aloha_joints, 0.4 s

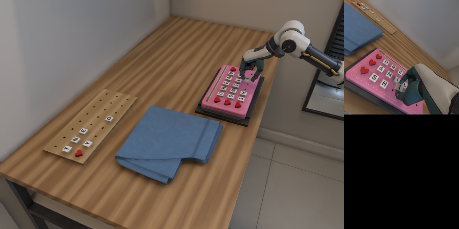R joints 35 59 81 54 -76 1, 522 -598 101, 2 0 -100, 98 -18 2, 10, tips 15 30 124, 15 65 125, 7 45 63, -10 42 56, -22 42 51. Torso joints 259. Base. Camera 589 376 710, 18 -74 -65, -97 -24 0
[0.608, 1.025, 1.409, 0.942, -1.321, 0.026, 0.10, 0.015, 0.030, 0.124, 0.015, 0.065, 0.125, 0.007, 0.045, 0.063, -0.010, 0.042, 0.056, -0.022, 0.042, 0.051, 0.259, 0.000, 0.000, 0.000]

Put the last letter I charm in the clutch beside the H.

[0.603, 1.030, 1.419, 0.944, -1.323, 0.034, 0.00, 0.016, 0.038, 0.122, 0.016, 0.057, 0.124, 0.007, 0.045, 0.063, -0.010, 0.042, 0.056, -0.022, 0.041, 0.051, 0.259, 0.001, 0.000, 0.000]
